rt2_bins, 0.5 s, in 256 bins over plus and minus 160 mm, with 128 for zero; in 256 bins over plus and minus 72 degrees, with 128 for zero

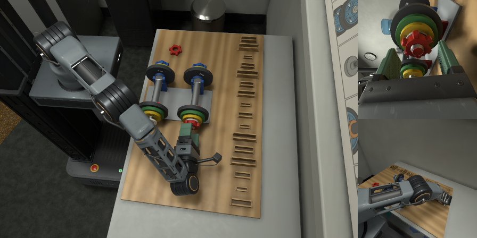R 499 -176 96, -1 100 -5, 29 -5 -96, 70. Base. Camera 575 -585 1006, -12 45 -89, 99 12 -7

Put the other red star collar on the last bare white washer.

0 115 126 172 98 85 169 54 128 128 128
